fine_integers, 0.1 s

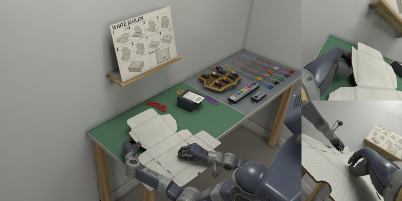R 535 81 778, 67 41 -62, 53 32 79, 1, tips 14 44 122, 24 60 125, 6 60 125, -10 40 66, -22 39 60. L 741 212 801, 31 -87 -38, -95 -29 -10, 3, tips 14 -39 123, 23 -58 124, 6 -57 124, -10 -41 61, -21 -40 55. Base. Camera -262 921 1952, 64 -51 -58, -62 -78 1
53474,8124,77779,12280,21699,10607,89,1373,4390,12189,2352,5996,12546,602,5963,12505,-998,4015,6637,-2151,3923,5994,74114,21167,80148,17361,-13762,12548,326,1385,-3925,12257,2337,-5760,12436,607,-5742,12420,-976,-4092,6097,-2134,-3999,5509,0,0,0

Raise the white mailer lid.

53455,8123,75738,12436,21977,10237,4422,1602,39,12571,2347,5981,12543,601,5889,12488,-1009,4028,6584,-2092,3924,5924,73390,18861,81516,16606,-13789,12605,528,1511,-3771,12327,2316,-5672,12489,606,-5800,12423,-994,-4036,6145,-2103,-3996,5493,-15,-12,-6
